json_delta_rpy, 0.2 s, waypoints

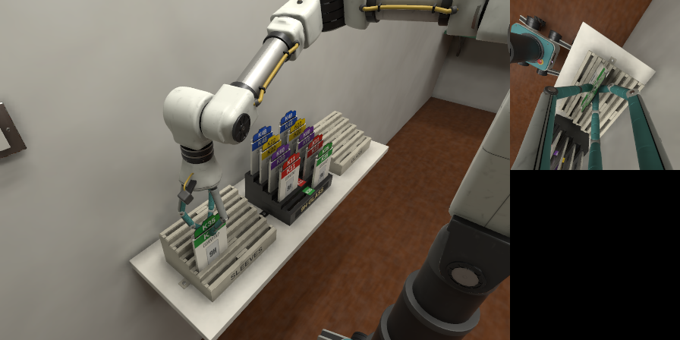R 453 153 169, 0 0 -100, 100 0 0, 3, tips 0 -11 199, 4 4 199, -5 4 198. Base. Camera 65 448 698, 51 -61 -60, -76 -65 0

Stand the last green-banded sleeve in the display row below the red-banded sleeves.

{"arm": {"position": {"x": 0.3, "y": 0.3, "z": 17.1}, "grip": 0.03, "thumb": {"thumb_x": 0.0, "thumb_y": 13.6, "thumb_z": -4.3}, "index": {"index_x": -15.4, "index_y": -11.0, "index_z": -7.7}, "middle": {"middle_x": 13.6, "middle_y": -9.1, "middle_z": -6.0}}, "base": {"forward": 0.0, "left": 0.1, "turn_left": 0.0}}
